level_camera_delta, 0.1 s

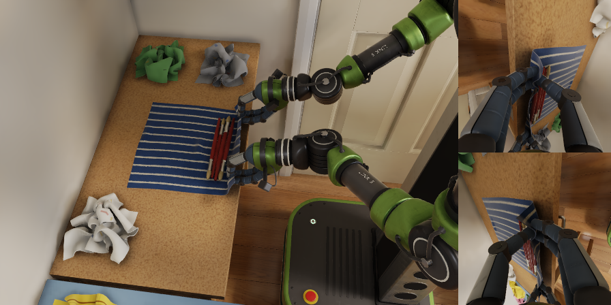R 13 901 744, -62 78 9, 77 62 -11, 0, tips 0 -6 146, 12 3 147, -12 5 148. L -14 901 558, -62 78 8, -77 -63 11, 0, tips 0 7 146, 12 -3 147, -12 -5 148. Base. Camera 1697, -2 82 57, 100 3 0

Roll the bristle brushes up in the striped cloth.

R490493501498500486501t500523487i500483491m500480490 L490494501498500486500t500477487i500518491m500521490 B500500500
